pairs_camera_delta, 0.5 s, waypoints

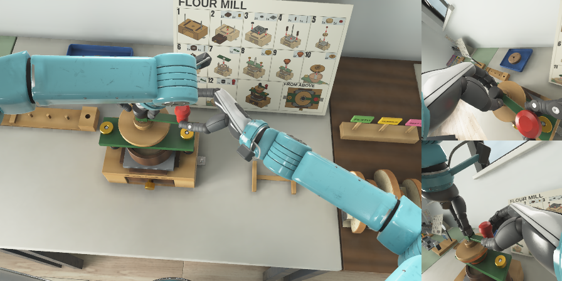R -52 -54 753, -92 12 38, -4 -98 20, 23, tips 15 26 125, 24 67 125, 7 62 126. L -140 -64 747, -1 41 91, 88 44 -19, 32, tips 16 -23 125, 24 -69 126, 6 -71 125. Base. Camera 918, 2 -42 -91

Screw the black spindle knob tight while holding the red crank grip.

R: position x=+0 y=+0 z=+0 grip=-3 thumb thumb_x=+0 thumb_y=+2 thumb_z=+0 index index_x=+0 index_y=+0 index_z=+0 middle middle_x=+0 middle_y=-1 middle_z=-1 | L: position x=-1 y=+1 z=+0 rotation rx=+0.1 ry=-0.4 rz=-0.8 grip=-23 thumb thumb_x=+2 thumb_y=-27 thumb_z=-8 index index_x=-2 index_y=+17 index_z=-5 middle middle_x=+0 middle_y=+13 middle_z=-4
